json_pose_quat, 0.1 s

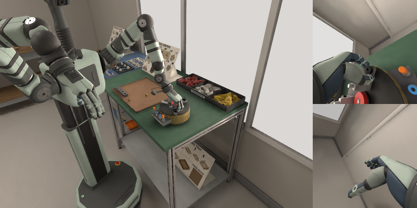R 525 -249 458, 0 0 -100, 100 0 0, 81, tips 13 -10 103, 18 89 104, 3 89 105, -11 90 102. L 471 293 108, 0 -1 -100, -100 -7 0, 29, tips 13 -18 104, 20 -60 106, 6 -60 105, -8 -34 52. Base. Camera 979 -505 762, -53 65 -54, 80 59 -7
{"right": {"position": [0.525, -0.249, 0.458], "rotation": [0.000, -0.707, -0.707, 0.001], "gripper": 0.081, "thumb": [0.013, -0.010, 0.103], "index": [0.018, 0.089, 0.104], "middle": [0.003, 0.089, 0.105], "ring": [-0.011, 0.090, 0.102]}, "left": {"position": [0.471, 0.293, 0.108], "rotation": [0.003, 0.730, -0.683, 0.001], "gripper": 0.029, "thumb": [0.013, -0.018, 0.104], "index": [0.020, -0.060, 0.106], "middle": [0.006, -0.060, 0.105], "ring": [-0.008, -0.034, 0.052]}, "base": [0.000, 0.000, 0.000]}

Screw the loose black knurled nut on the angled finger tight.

{"left": {"position": [0.473, 0.292, 0.108], "rotation": [0.004, 0.843, -0.538, 0.001], "gripper": 0.028, "thumb": [0.012, -0.019, 0.104], "middle": [0.005, -0.060, 0.105], "ring": [-0.008, -0.034, 0.054]}}
